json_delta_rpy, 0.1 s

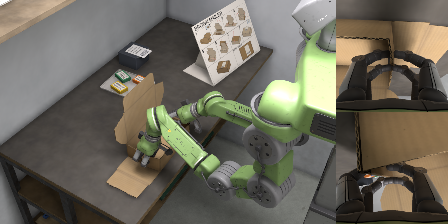R 558 -115 63, 76 0 -65, 15 97 18, 6, tips 19 -25 132, 18 -3 129, -18 7 131, -18 -2 131. L 542 105 38, 26 -1 -96, 0 100 -1, 0, tips 19 9 130, 18 -6 131, -18 -7 133, -18 8 133. Base. Camera -61 969 1202, 38 -65 -66, -86 -50 0

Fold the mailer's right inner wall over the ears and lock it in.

{"right": {"position": {"x": 0.2, "y": -0.3, "z": -2.1}, "rotation": {"roll": -0.1, "pitch": 3.4, "yaw": 0.0}, "grip": 0.00}}
